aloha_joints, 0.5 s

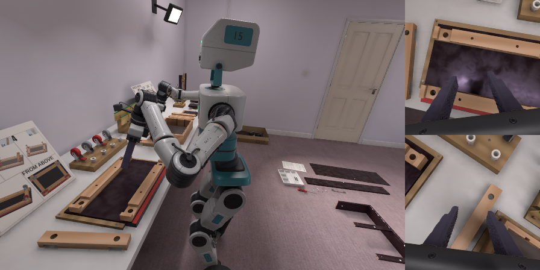R joints 76 43 -64 127 -107 100 62, 427 -137 130, 33 9 -94, 27 -96 0, 58. L joints 63 63 -40 128 -104 109 62, 427 302 160, 34 5 -94, 16 -99 0, 60. Torso joints 347. Base. Camera 173 984 569, -5 -92 -39, -100 3 6
[1.095, 1.094, -0.706, 2.227, -1.820, 1.901, 1.086, 0.47, 1.328, 0.752, -1.115, 2.224, -1.867, 1.750, 1.081, 0.45, 0.347, 0.000, 0.000, 0.000]

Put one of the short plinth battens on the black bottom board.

[1.095, 1.094, -0.706, 2.228, -1.819, 1.901, 1.086, 0.47, 1.306, 0.747, -1.137, 2.240, -1.914, 1.768, 1.191, 0.43, 0.347, 0.000, 0.000, 0.000]
